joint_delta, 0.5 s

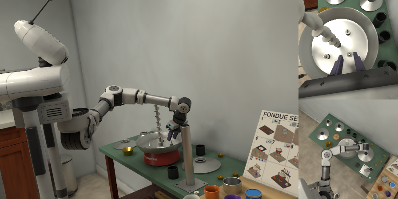R joints -62 108 106 90 91 100 -143, 712 284 132, -25 46 -85, 88 48 0, 32. Torso joints 564. Base. Camera 343 -1229 652, 17 97 -19, 97 -19 -11

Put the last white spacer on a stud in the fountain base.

R444563437718508477532503 B500500500
